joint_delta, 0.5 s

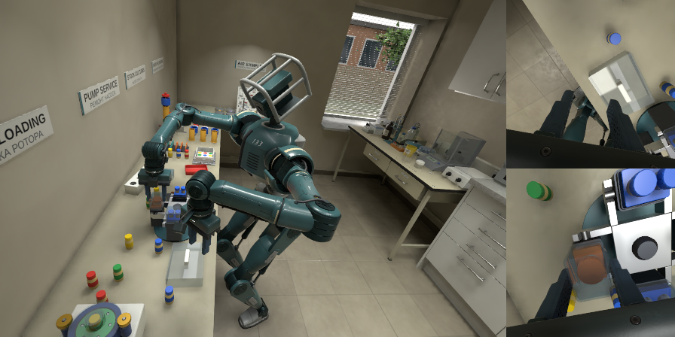R joints 101 8 -106 75 -75 79 -10, 500 5 148, -1 0 -100, -96 28 1, 46. L joints 116 71 -108 109 -79 94 -113, 408 350 214, -1 0 -100, 49 -87 0, 44. Torso joints 356. Base. Camera 534 849 762, -41 -78 -48, -91 39 14

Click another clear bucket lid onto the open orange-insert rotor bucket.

R505505506502505504498515 L504496504504505504518500 B500500500
